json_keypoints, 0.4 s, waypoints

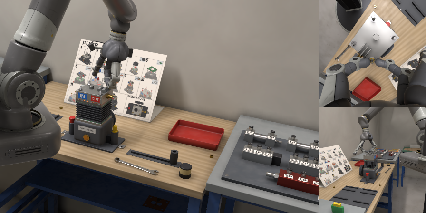R 442 257 1000, -16 -5 -99, 17 98 -8, 12, tips 0 -19 158, 30 124 157, 0 17 160, -30 123 158. Base. Camera -184 -1186 1596, 47 79 -39, 88 -47 9
{"arm": {"points": [461.5, 262.8, 1118.3, 439.2, 241.2, 1001.2, 444.7, 272.9, 998.8], "thumb": [0.0, -18.8, 157.6], "index": [30.3, 124.4, 157.0], "middle": [0.0, 16.8, 160.2], "ring": [-30.3, 123.2, 158.4]}, "base": [0.0, 0.0, 0.000]}

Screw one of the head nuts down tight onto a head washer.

{"arm": {"points": [460.9, 262.5, 1118.2, 447.9, 242.2, 999.5, 435.8, 272.7, 1000.2], "thumb": [0.0, -19.5, 157.9], "index": [30.3, 123.9, 157.6], "middle": [0.0, 16.9, 160.1], "ring": [-30.3, 124.6, 157.2]}}
